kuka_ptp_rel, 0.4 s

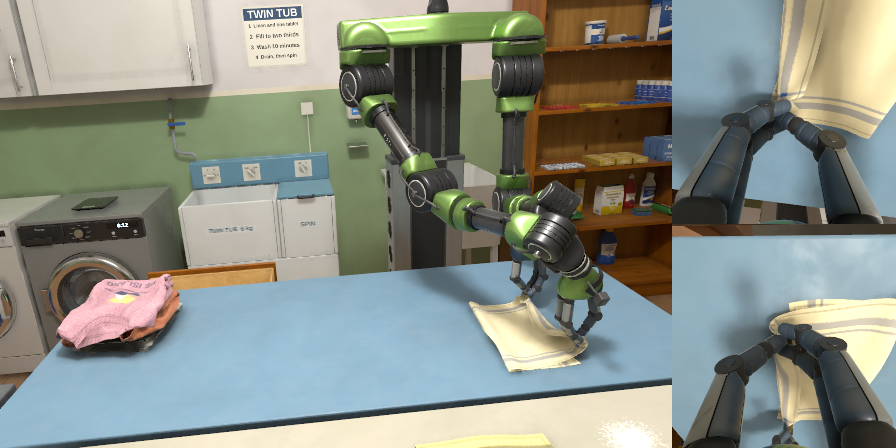R joints -25 42 50 39 -76 105, 645 121 901, 4 3 -100, 8 -100 -2, 0, tips 0 -6 144, 12 2 146, -12 -3 145. L joints -7 -3 116 38 -100 113, 434 117 902, 0 3 -100, 8 -100 -3, 0, tips 0 -1 143, 12 -1 146, -12 -1 146. Torso joints 668. Base. Camera 1482 -431 1458, -95 7 -31, 9 99 -6

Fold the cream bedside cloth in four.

R: PTP_REL {A1 0.07, A2 -0.27, A3 1.44, A4 -0.32, A5 -1.12, A6 0.74}
L: PTP_REL {A1 -0.24, A2 0.22, A3 0.53, A4 0.02, A5 -0.45, A6 0.64}
